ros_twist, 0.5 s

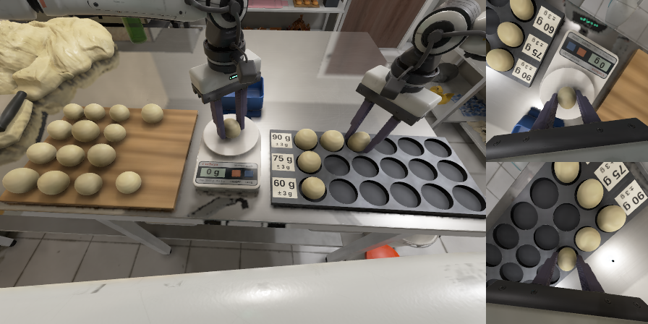R 451 -328 28, 0 0 -100, 87 50 0, 47. L 487 1 59, 0 0 -100, -50 86 0, 45. Base. Head -4 56. Camera 141 -5 419, 56 -4 -83, -7 -100 0

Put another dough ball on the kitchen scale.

right_twist: {linear: {x: 0.000, y: 0.000, z: -0.001}, angular: {x: 0.00, y: 0.00, z: 0.00}}
right_gripper: {position: 0.064}
left_twist: {linear: {x: 0.000, y: 0.000, z: -0.001}, angular: {x: 0.00, y: 0.00, z: 0.00}}
left_gripper: {position: 0.067}
cmd_vel: {linear: {x: 0.000, y: 0.000}, angular: {z: 0.000}}
head: {pan: 0.00, tilt: 0.00}
